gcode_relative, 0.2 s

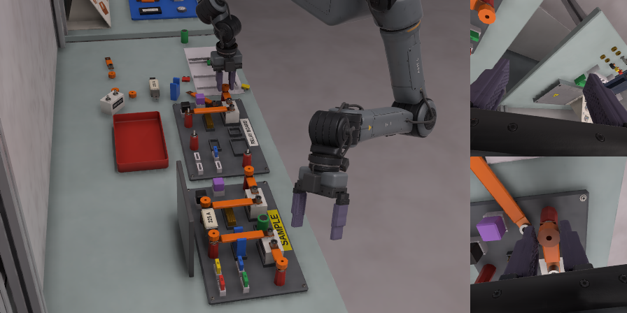R 144 -292 87, 0 0 -100, -97 22 0, 30. L 363 505 237, 31 41 -86, -26 90 34, 94. Base. Camera 970 1166 1098, -41 -68 -61, -87 49 5

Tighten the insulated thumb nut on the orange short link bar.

T1 G91 G1 X0.0 Y-0.3 Z-0.2 A0.0 B0.0 C22.1 S30.1
